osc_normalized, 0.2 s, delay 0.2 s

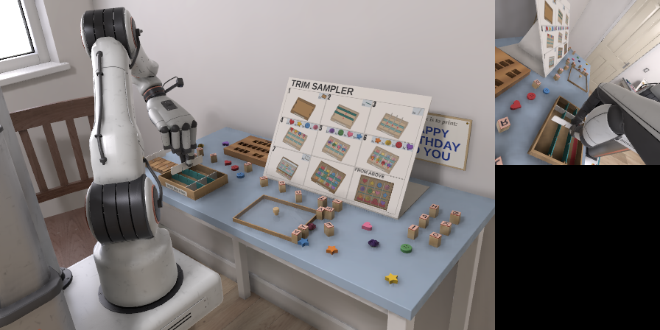R 439 302 75, -6 -9 -99, -10 -99 10, 0, tips 21 57 176, 23 75 178, 9 64 89, -14 61 79, -31 59 72. Base. Camera -289 -693 623, 63 64 -43, 68 -73 -8

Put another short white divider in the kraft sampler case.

[-0.001, -0.007, -0.008, 0.000, 0.000, 0.000, 1.00, 0.000, 0.000, 0.000, 0.000, 0.000, 0.000, 0.000, 0.000, 0.000, 0.000, 0.000, 0.000, 0.000, 0.000, 0.000, 0.000, 0.000, 0.000]
